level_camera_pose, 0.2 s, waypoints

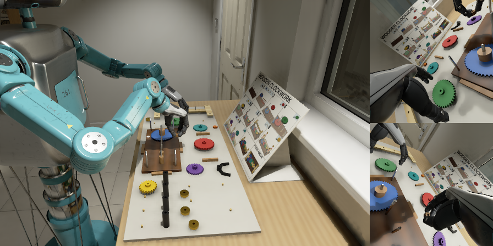R -36 461 826, 1 100 0, 89 -1 46, 6, tips 16 36 124, 25 58 125, 6 56 125. L -56 505 1093, 0 100 0, -96 0 28, 86, tips 15 4 124, 24 -97 125, 6 -97 125. Base. Camera 564, 0 45 89, 100 1 0
R491615456501600500589499546006t500500500i500500500m500500500 L486626523500600500404500528086t500500500i500500500m500500500 B500500500

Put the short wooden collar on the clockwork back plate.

R481615458500600500585500552000t501514494i498493497m499493496
